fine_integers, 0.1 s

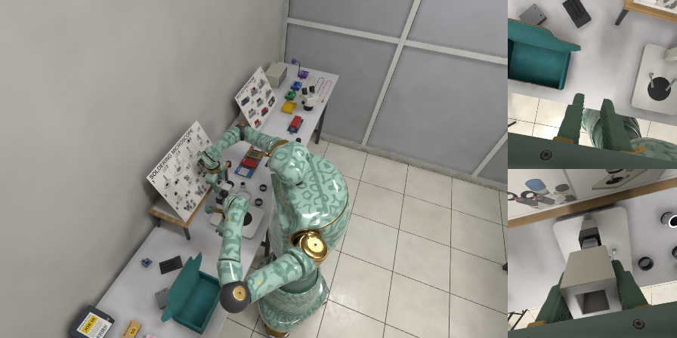R 370 -258 226, -11 7 -99, -51 -86 0, 46. L 359 70 354, 26 -14 -96, -51 -86 -1, 22. Base. Camera 326 720 1443, -9 -66 -75, -99 12 1
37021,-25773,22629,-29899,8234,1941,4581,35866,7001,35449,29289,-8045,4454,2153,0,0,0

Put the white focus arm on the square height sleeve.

36955,-25791,22122,-29873,8212,2047,3569,35860,7036,35442,29288,-8043,4454,2153,2,2,0
